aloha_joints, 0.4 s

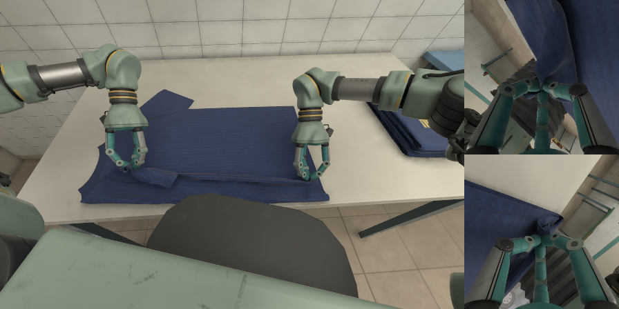R joints 94 20 -113 83 -97 127 -1, 384 -143 35, -69 -18 -70, -67 -18 71, 2, tips 0 -10 143, 7 3 143, -8 2 143. L joints 92 63 -99 107 -102 134 12, 296 316 87, -68 -18 -71, 69 18 -70, 2, tips 0 9 143, 8 -4 143, -8 -2 143. Torso joints 265. Base. Head 11 54. Camera 97 16 490, 57 11 -82, 20 -98 0
[1.606, 1.097, -1.723, 1.870, -1.787, 2.340, 0.214, 0.01, 0.000, 0.009, 0.143, 0.008, -0.004, 0.143, -0.008, -0.002, 0.143, 1.632, 0.351, -1.969, 1.456, -1.693, 2.218, -0.026, 0.01, 0.000, -0.010, 0.143, 0.007, 0.003, 0.143, -0.008, 0.002, 0.143, 0.265, 0.000, 0.000, 0.000, 0.199, 0.948]

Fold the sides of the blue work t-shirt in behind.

[1.725, 1.201, -1.572, 2.147, -1.711, 2.361, 0.444, 0.06, 0.000, -0.007, 0.134, -0.013, 0.008, 0.128, 0.013, 0.008, 0.127, 1.632, 0.350, -1.970, 1.454, -1.693, 2.218, -0.028, 0.06, 0.000, 0.005, 0.134, -0.013, -0.008, 0.128, 0.013, -0.007, 0.127, 0.265, 0.000, 0.000, 0.000, 0.198, 0.948]
